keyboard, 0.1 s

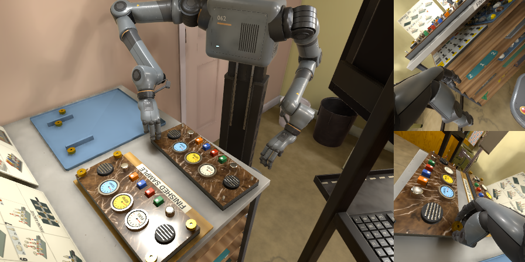R -151 605 787, -1 100 1, 23 1 -97, 17, tips 16 30 123, 25 65 124, 6 61 124, -14 42 56. L 332 750 816, 0 100 0, 83 0 56, 80, tips 17 2 123, 28 -94 124, 6 -95 125, -17 -96 121. Base. Camera 1533, 1 60 80, 100 -1 0

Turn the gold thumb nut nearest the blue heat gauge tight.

R> e11 x15 thumb -1 -1 1
